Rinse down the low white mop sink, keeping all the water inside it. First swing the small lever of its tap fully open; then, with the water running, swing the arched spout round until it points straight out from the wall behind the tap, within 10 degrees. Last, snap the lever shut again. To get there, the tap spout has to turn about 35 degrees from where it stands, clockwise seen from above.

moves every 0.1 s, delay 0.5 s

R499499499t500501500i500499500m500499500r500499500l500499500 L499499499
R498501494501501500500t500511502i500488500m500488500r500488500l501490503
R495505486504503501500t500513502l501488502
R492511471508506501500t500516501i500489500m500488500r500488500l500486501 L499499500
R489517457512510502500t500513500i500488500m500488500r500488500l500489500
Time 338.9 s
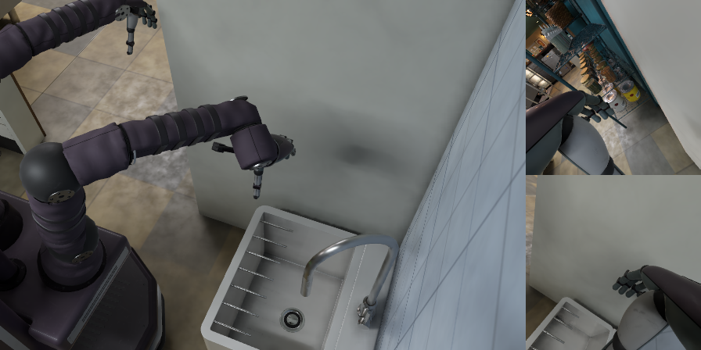C553 R508738429500600500537500593114t515476637i521609641m504609641r487610636l472611618e418662373 L417728547500600500463500407114t515524637i521391641m504391640r487390636l472389618e354675448

R487521446515513503500t500512500i500488500m500488500r500488500l500489500
R486524441517514504500t500512500i500488500m500488500r500488500l500488500
R487525440518514504500t500504500i500489500m500489500r500489500l500491500
R487525441518515504500t500502500i500495500m500495500r500495500
R489525443518515504500t500501500i500496500m500496500r500496500
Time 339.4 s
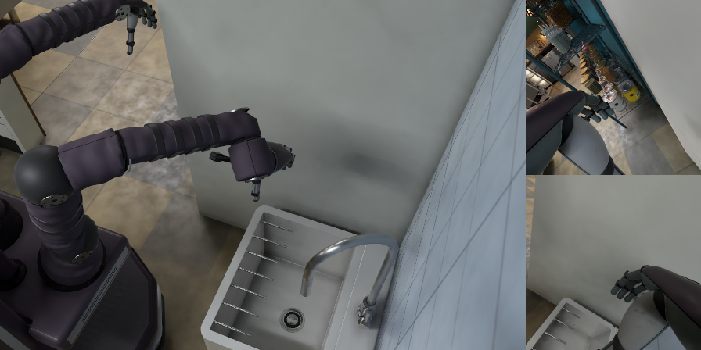C553 R506741421499600508543494590082t515495640i521592641m504592641r488593636l473593621e414662370 L417728547500600500463500407114t515524637i521391641m504391640r487390636l472389618e354675448

R490525444518515504500
R493524449516514503500t500503500e519505497
R495521457514512503500i500497500m500498500e528503509
R497518464512510503500t500509500i500494499m500497499e542502526
R499516469510509503500t499500500i500501500m500501500e559506547
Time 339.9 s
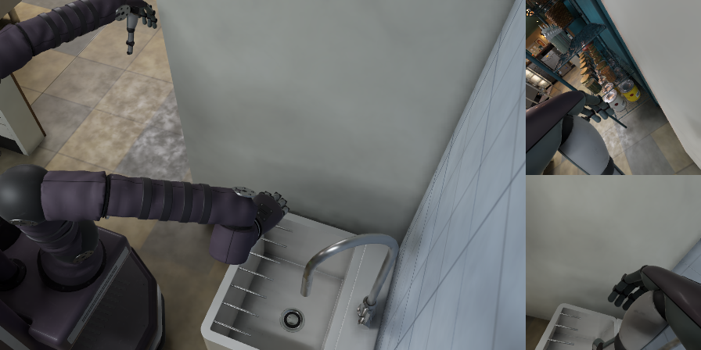C553 R500752398498594533562475575058t515505640i521578641m504578641r488579636l473580621e410663361 L417728547500600500463500407114t515524637i521391641m504391640r487390636l472389618e354675448

R501513473508508502500t500498500m500502500e573514563
R503511477507507501500t500496500e573522559
R504510481507506500500e564527543
R503511482507505501500e552529524
R502513481507505502500e544529510
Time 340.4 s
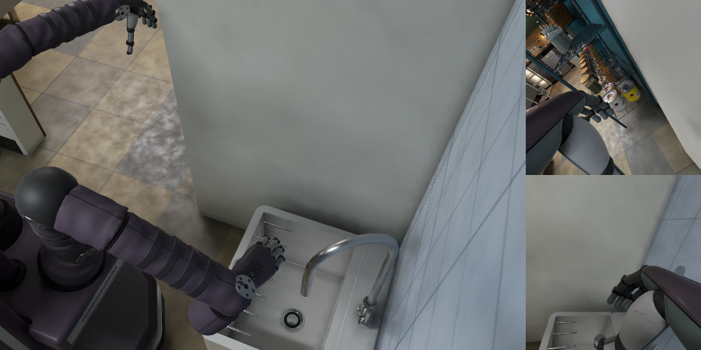C553 R499761381501585553575464556047t515511640i521573640m504575640r488577636l473580621e423665367 L417728547500600500463500407114t515524637i521391641m504391640r487390636l472389618e354675448

R507518476510508503500e547538500
R513526470514511503500e550546486
R521533467517514503500e545549471
R527536468518515503500e533545459
R532536474518515503500e523541458
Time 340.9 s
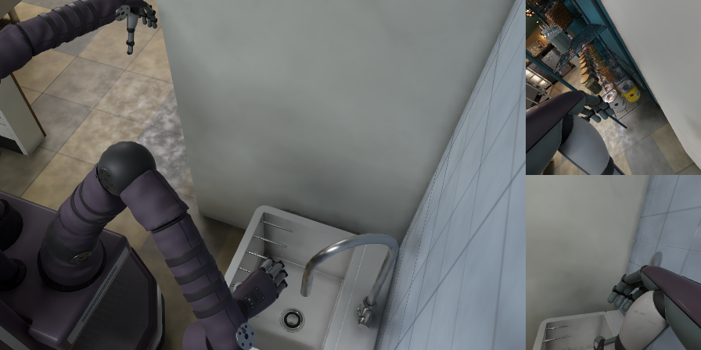C553 R501765372505580560580460546054t515508640i521577641m504577640r488577636l473580621e448675383 L418728547500600500463500407114t515524637i521391641m504391640r487390636l472389618e354675448

R537536480518516504500
R540535486518516504500
R543535491518516504500
R545534496518516503500
R547534501518516503500
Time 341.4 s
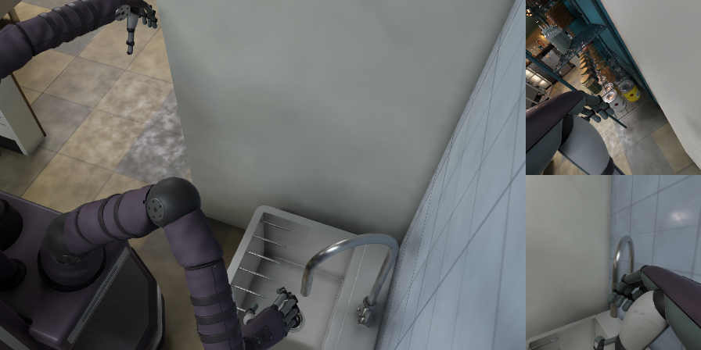C553 R510778361514564575588457521054t515508640i521577641m504577640r488577636l473580621e465693372 L417728547500600500463500407114t515524637i521391641m504391640r487390636l472389618e354675448

R549534505518516503500
R551534508518516504500
R552533511517515504500
R551532514516515504500
R544526515514512503500
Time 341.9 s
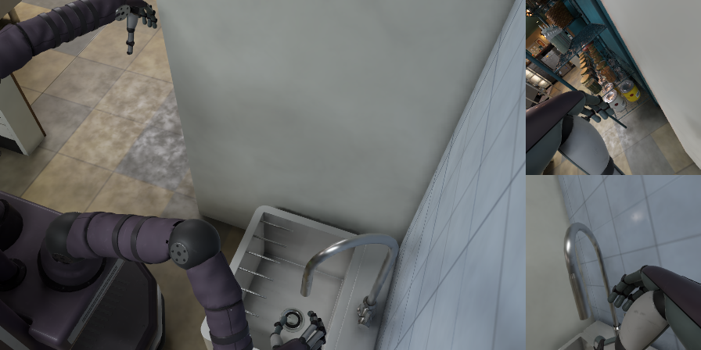C553 R530792357529543585591460489054t515508640i521577641m504577640r488577636l473580621e473711363 L417728547500600500462500407114t515524637i521391641m504391640r487390636l472389618e354675448

R534520514511510502500
R521511510
hold
R504500503
R501499501500501501500
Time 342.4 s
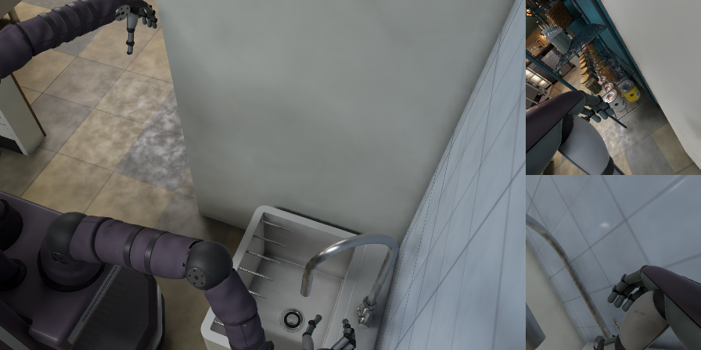C553 R553806361546522586587472460054t515508640i521577641m504577640r488577636l473580621e477727361 L417728547500600500463500407114t515524637i521391641m504391640r487390636l472389618e354675448

R500499501
hold
hold
hold
hold
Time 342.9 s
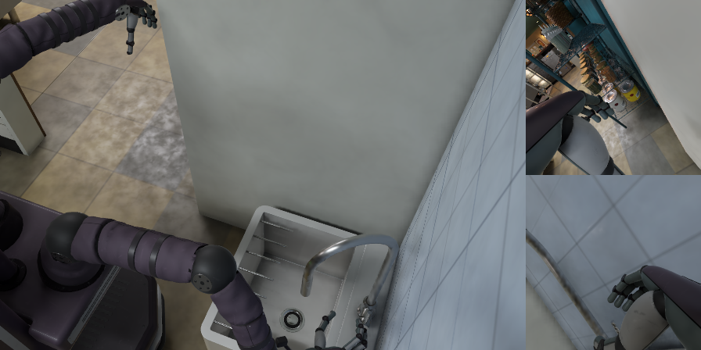C553 R557808363550519585586475456054t515508640i521577641m504577640r488577636l473580621e478730362 L417728547500600500463500407114t515524637i521391641m504391640r487390636l472389618e354675448

R499498500
hold
hold
R499498500
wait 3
R505501502501501500500
R512504506503502500500
R521509512506505501500
R526514518508507502500
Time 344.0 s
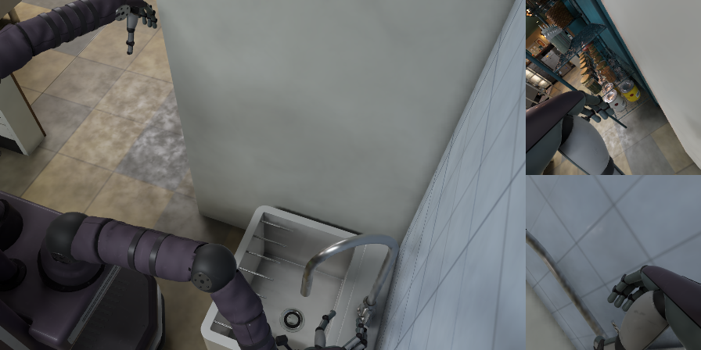C553 R557808363550520584586475455054t515508640i521577641m504577640r488577636l473580621e478730362 L417728547500600500463500407114t515524637i521391641m504391640r487390636l472389618e354675448

R528518524510508502500
R526520527510508502500
R520519526508507502500
R514517523505505501500
R509514518e501513504
R505512514e500512499
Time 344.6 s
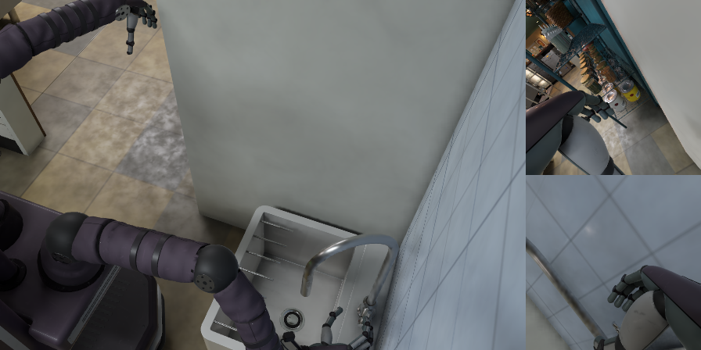C553 R565811367554515583584480449054t515508640i521577641m504577640r488577636l473580621e480735364 L417728547500600500463500407114t515524637i521391641m504391640r487390636l472389618e354675448

R499507509499499500500
R493504506498496500500
R490502504496492499500
R488502503495489497500
R487503503493487496500
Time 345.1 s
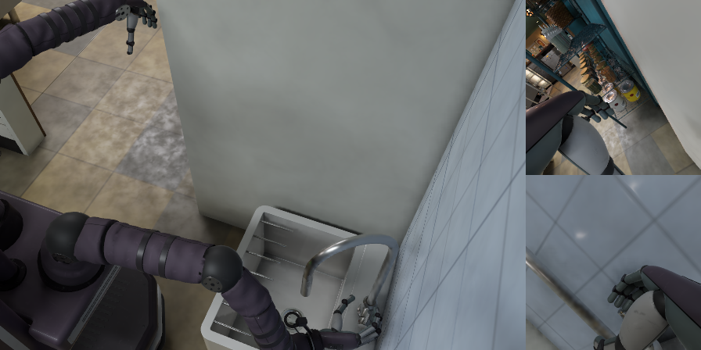C553 R573819377560508580580486441054t515508640i521577641m504577640r488577636l473580621e481742367 L418729547500600500463500407114t515524637i521391641m504391640r487390636l472389618e354675448

R486504503492486496500
R485504504491486496500m500499500r500494499l500499500
R484506504490487495500r500493499
R484507504490487495500r500492498l500497500
R485509505489487495500r501491498
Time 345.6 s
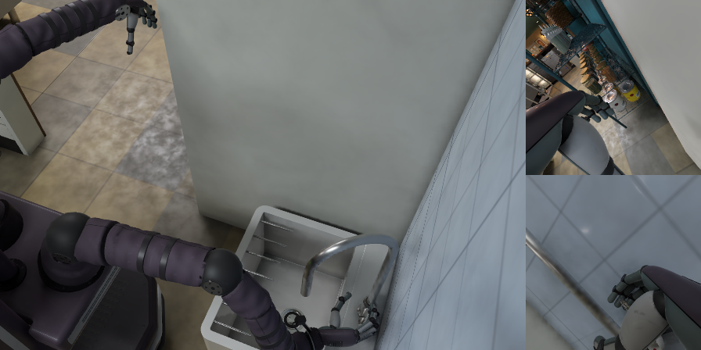C553 R570821380553511584584482450054t515508640i521577641m504577640r487582637l473581621e481745366 L417728547500600500463500407114t515524637i521391641m504391640r487390636l472389618e354675448

R485510505489488495500r501490498
R485512506490489496500
R484513506493492497500r500491498l499497500
R484514507496495499500
R484514507r499493499l499497500
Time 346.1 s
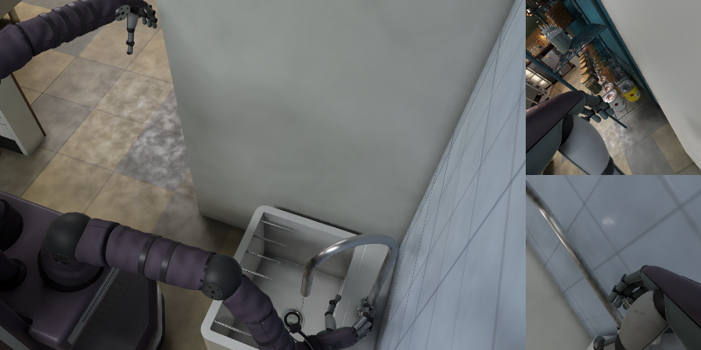C553 R563824381536522591591468472054t515507640i521577641m504576640r488581636l473581620e481748365 L417728547500600500463500407114t515524637i521391641m504391640r487390636l472389618e354675448

R486513506
Rl500496501
R493508503r499496499
R495507503501499503500
R495506503l500491501
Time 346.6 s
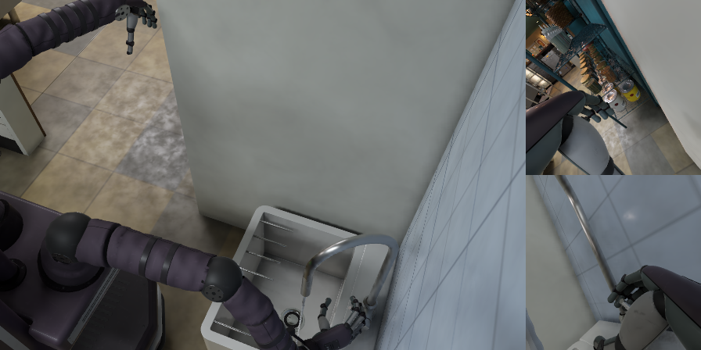C553 R557829383528530591591460486054t515508640i521577641m504576640r488575635l472581620e481751366 L417728547500600500463500407114t515524637i521391641m504391640r487390636l472389618e354675448

Rl500490501
Rr499492498l499489501
Rl499488501
hold
R496503502l500487500
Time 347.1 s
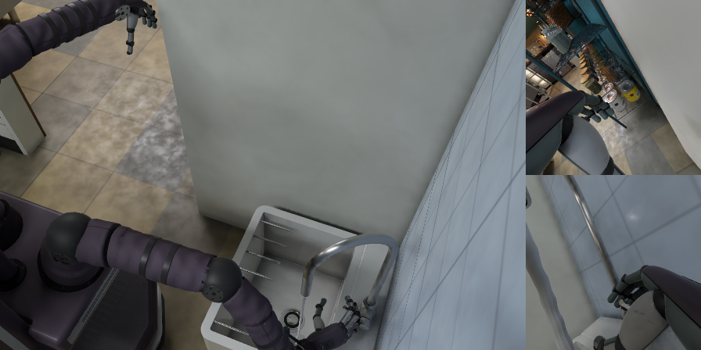C553 R556830384528530591590459486054t515508640i521577641m504576640r488578636l473584620e481751366 L417728547500600500463500407114t515524637i521391641m504391640r487390636l472389618e354675448

R497496497r499492498l500486500
R499484492501498502500
R501465487498494498500l501486500
R501448481496490493500t500509500i500490500m500491500r501498499l501498500
R496438475493487489500t500511500i500488500m500488500r501501500l500509500
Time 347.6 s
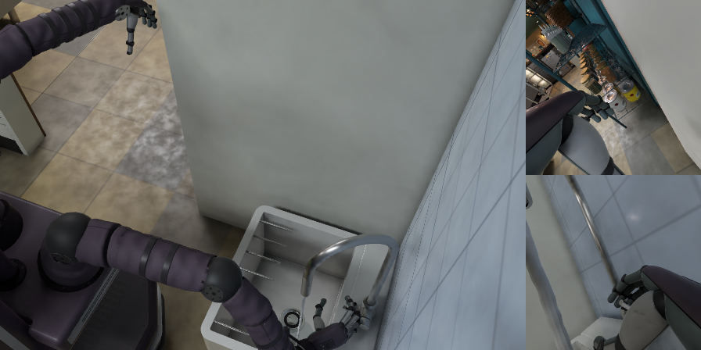C553 R556830384528531591590458486054t515507640i521577641m504576640r488578636l472584621e481751366 L417728547500600500463500407114t515524637i521391641m504391640r487390636l472389618e354675448

R487439472492485486500t500509500i500488500m500488500r501504501l500510500e495472490 L499499499
R478443469491485485500t500505500m500495500e495475488
R472445469492484485500t500502500m500497500e493476486
R469446470492484485500t500503500e488471480
R468444473492483485500t500501500i500498500e483466475
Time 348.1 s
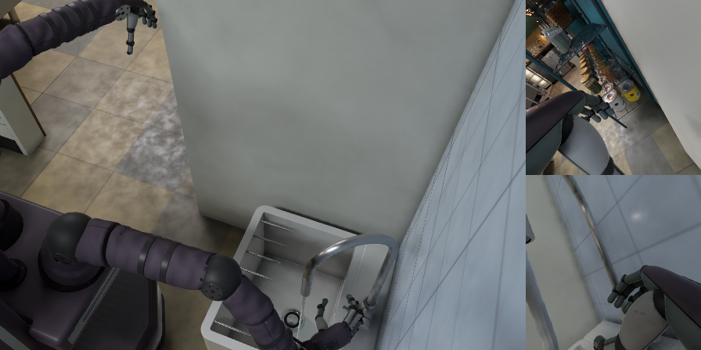C553 R556818379522532592589455495043t515512640i521570641m504571641r487573635l472574621e480743364 L417728547500600500463500407114t515524637i521391641m504391640r487390636l472389618e354675448

R466442477492484485500t500509498i500495498m500497499r500499500e481461475
R465444483492485486500t500501500i500499500m500499500r500492500l500492500e479458480
R463452492493488489500t499500500i500502500r500489501l500483500e480457486
R465465503495492492500t500498501m500501501r500489500e480458492
R472480518498498495500m500501500e481460498
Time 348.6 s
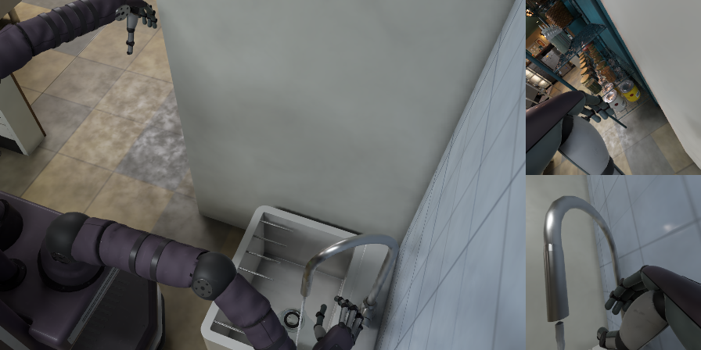C553 R546795367509541591576438521026t515520640i521562641m504562641r488576636l472581621e476730357 L417728547500600500463500407114t515524637i521391641m504391640r487390636l472389618e354675448

R479491530499504498500e483463503
R484497539500507500500
R487498541500509500500
R489499543500509500500
R492499543500510500500i500501501
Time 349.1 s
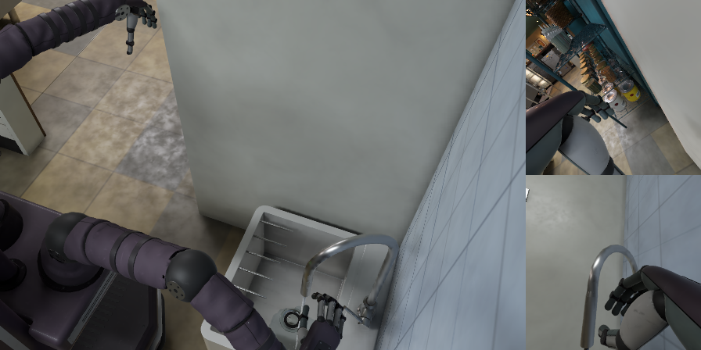C553 R531776362502550587559429539023t515523640i521561640m504561641r488564636l472565621e468711352 L417728547500600500463500407114t515524637i521391641m504391640r487390636l472389618e354675448

R495499544500510500500
R498499543500510500500
R501499542500509500500
R503499538500509500500
R503499531500507500500i500502500
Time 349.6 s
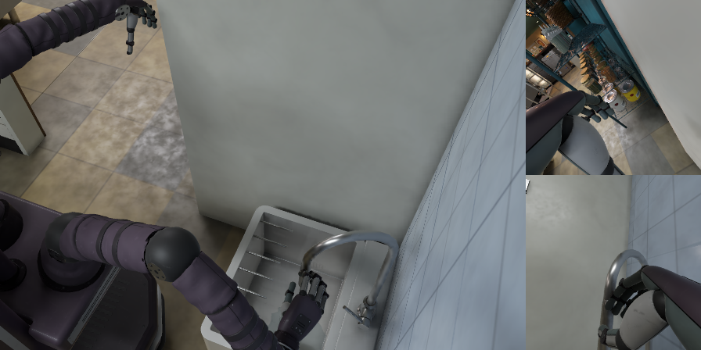C553 R525775378513550586563429532023t515523640i521561640m504561640r488562636l472565621e462697358 L417728547500600500463500407114t515524637i521391641m504391640r487390636l472389618e354675448

R503499522500505500500
R502499512
R500499505
hold
hold
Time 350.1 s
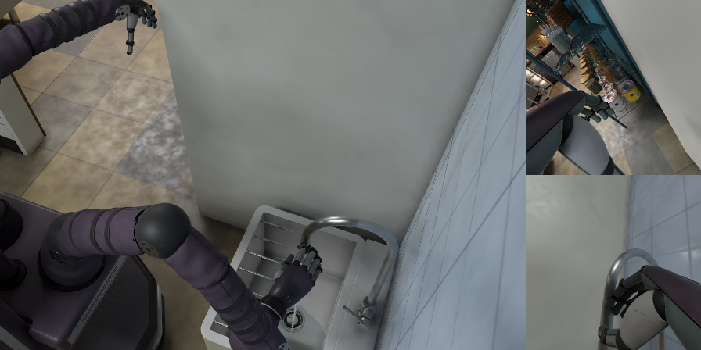C553 R526775396525550583567429523023t515523640i521561641m504561640r488562636l472565621e459690364 L417728547500600500463500407114t515524637i521391641m504391640r487390636l472389618e354675448

hold
hold
Ri501500500
hold
hold
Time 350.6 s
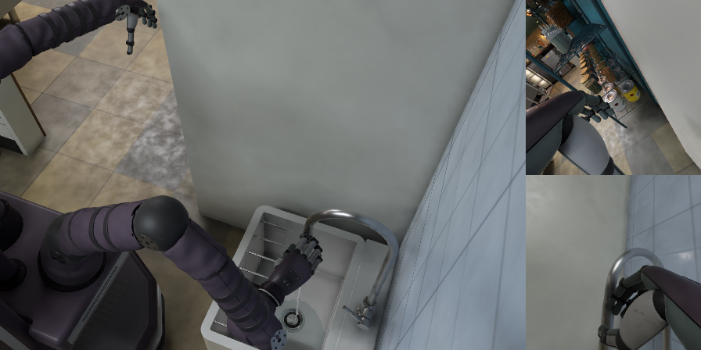C553 R527775400527550582567429521024t515523640i521562641m504561640r488562636l472565621e459689365 L417728547500600500463500407114t515524637i521391641m504391640r487390636l472389618e354675448

hold
Ri499500500
hold
hold
R499502493500501500500
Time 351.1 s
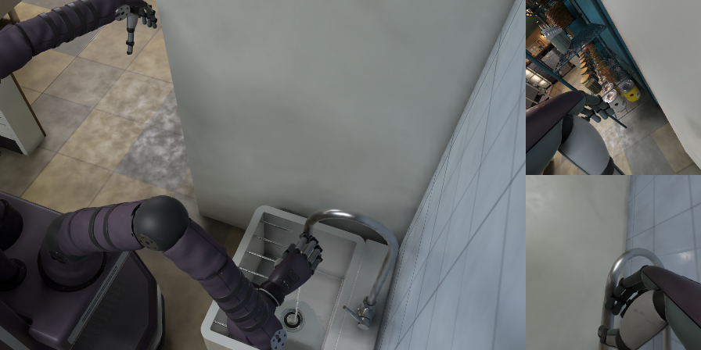C553 R527775400527550582567429521024t515523640i522562641m504561640r488562636l472565621e459689365 L417728547500600500463500407114t515524637i521391641m504391640r487390636l472389618e354675448

R499506486501502501500
R502517483505505504500
R506526485508509507500
R510534489511512509500
R512536493512514511500
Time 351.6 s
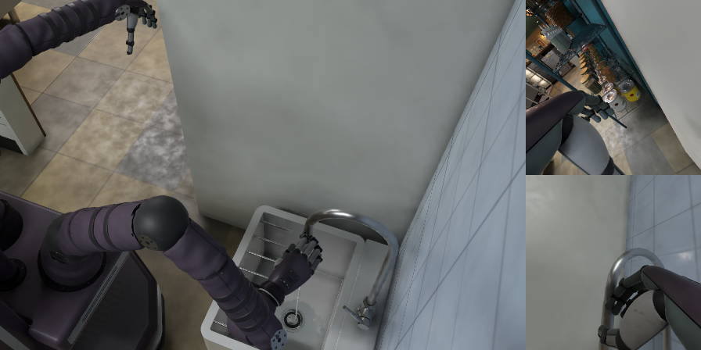C553 R527775400527550582567429521024t515523640i521562640m504561640r488562636l472565621e459689365 L417728547500600500463500407114t515524637i521391641m504391640r487390636l472389618e354675448

R512536495513514511500
R511535496513514511500
R511535496513515511500
R511534496513515511500
R511534495513515512500
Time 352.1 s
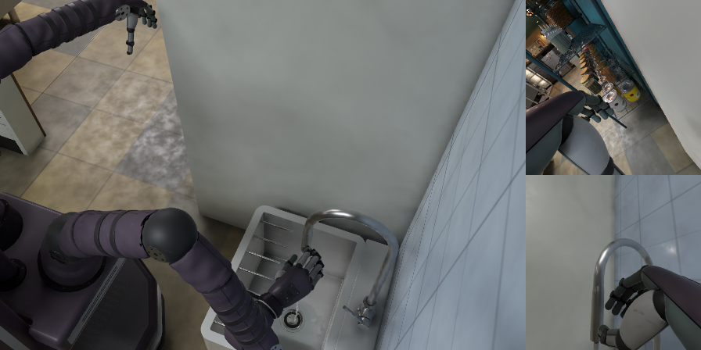C553 R530786394533543584576435504024t515523640i521562640m504561640r488562636l472565621e465699360 L417728547500600500463500407114t515524637i521391641m504391640r487390636l472389618e354675448

R511533495513514511500
R512532496513514511500
R512533496513515511500
R512534498513515512500
R511535499513515512500
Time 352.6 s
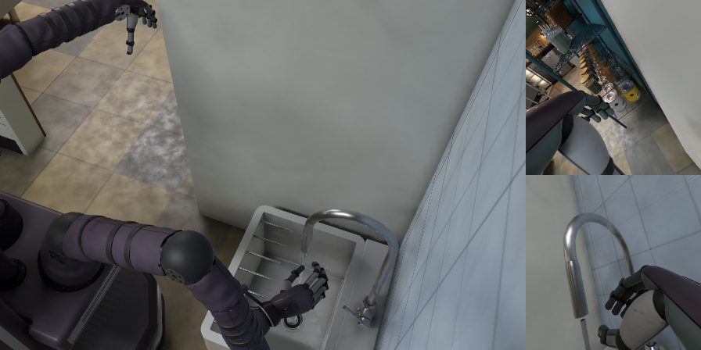C553 R536799393543534583583449478024t515523640i521562640m504561640r488562636l472565621e470711357 L417728547500600500463500407114t515524637i521391641m504391640r487390636l472389618e354675448

R511536501513514511500e506530495
R512537503512514511500e506530497
R513536503510512509500e506532499
R514532503508510508500e505530500
R519520498e504521502
